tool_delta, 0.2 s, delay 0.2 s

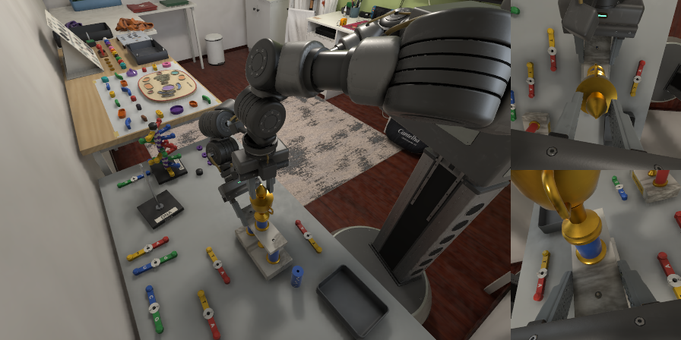R -19 597 431, 42 63 -65, -84 0 -55, 56. L 1 450 400, 0 100 0, 92 0 40, 34. Camera 727, -2 69 72, 100 3 0

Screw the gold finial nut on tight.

R500500500500501500484 L500499500500500435476
